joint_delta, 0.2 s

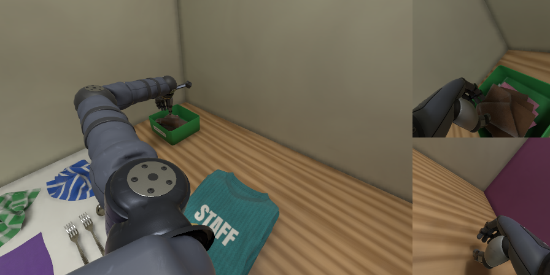R joints 19 84 -54 139 4 -60 90, 419 -320 72, 25 -4 -97, 96 -13 26, 22, tips 15 28 124, 21 66 125, 4 66 125, -12 66 121, -28 68 110. L joints 71 105 -85 71 58 -60 72, 259 862 162, 0 10 -100, 3 -99 -10, 31, tips 15 -24 125, 21 -69 125, 4 -70 125, -12 -70 121, -27 -71 109. Torso joints 678. Base. Head 63 39. Camera 89 76 601, 35 69 -63, 89 -45 0

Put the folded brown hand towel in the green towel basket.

Rt500499500i500500500m500500500r499500500l500500500 L496516474517516577452499t500500500i500500500m500500500r500500500l500500500 B500500500
